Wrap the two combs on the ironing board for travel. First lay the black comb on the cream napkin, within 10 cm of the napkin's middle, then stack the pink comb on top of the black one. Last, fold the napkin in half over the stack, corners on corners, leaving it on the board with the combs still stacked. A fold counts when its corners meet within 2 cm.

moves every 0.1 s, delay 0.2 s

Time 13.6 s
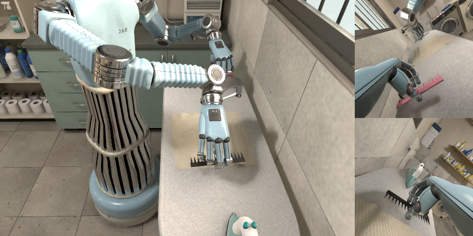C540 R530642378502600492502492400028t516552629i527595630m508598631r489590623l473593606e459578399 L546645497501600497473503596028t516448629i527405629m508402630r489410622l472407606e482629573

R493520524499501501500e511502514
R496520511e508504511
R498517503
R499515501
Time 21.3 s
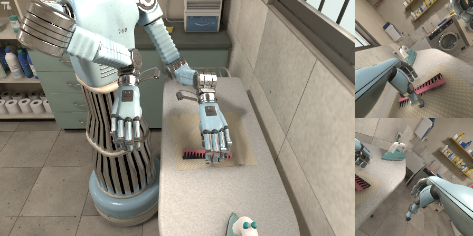C540 R468638391500600499506499400064t516549628i525630628m507629627r489630623l472633606e433549381 L526653390502598483488517598074t515464629i525371628m507375628r489372623l473369607e500640502

Lt500491500l500499500
hold
hold
hold
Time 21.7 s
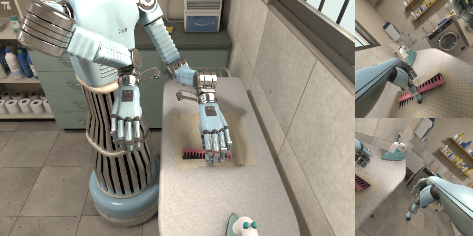C540 R468638391500600499506499400064t516549628i525630628m507629627r489630623l472633606e433549381 L526653390502598483488517598065t516452628i525370627m507371627r489369622l472367606e500640502

hold
L500499501
hold
L499499501
L499498501
L500497501
L500495501
L500492500
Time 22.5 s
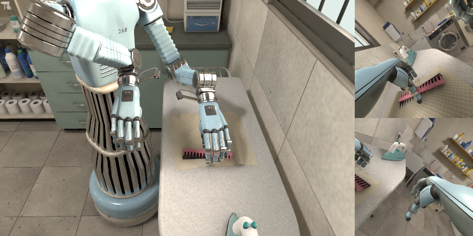C540 R468638391500600499506499400064t516549628i525630628m507629627r489630623l472633606e433549381 L526652391502598483488517598065t516452628i525370627m507371627r489369622l472367606e500640502

L500489500
L500485500
L500481500
L500485500
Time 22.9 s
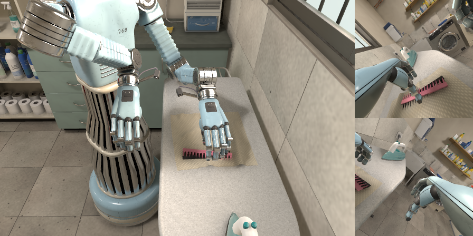C540 R468638391500600499506499400064t516549628i525630628m507629627r489630623l472633606e433549381 L526648391502598483488517598065t516452628i525370627m507371627r489369622l472367606e502639501

hold
hold
R506500510t500502500i499498500m500498500r500498500l500498500 L506498511501501500500t500498500i500503500m500502500r500502500l500503500
R513501520t500512499i499488500m500488500r500488500l500488500e525501512 L514496522502501500500t500488499i500512500m500512500r500512500l500512500
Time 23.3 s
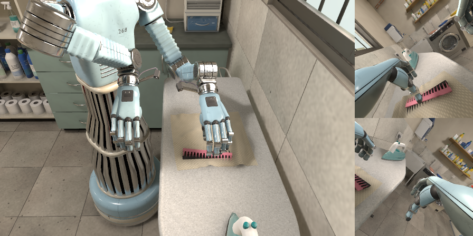C540 R468638391500600499506499400064t516549628i525630628m507629627r489630623l472633606e433549381 L526644391502598483488517598065t516452628i525370627m507371627r489369622l472367606e503638500

R520501531t500512499e538496522 L522495533503501500500i500512500r500512500l500512500
R525501538t500512499i500488500m500488500r500488500l500488500e546492533 L526495540503502501500t500488499i500512500m500512500r500512500l500512500
R526502541500499500500t500501500i500499500m500499500l500495500e547494541 L528496544503502501500t500499500i500501500m500501500
R527503543t500504500i500497500m500498500r500495500l500496500e542495542 L529498546504502501500t500496500i500503500m500502500r500505500l500505500
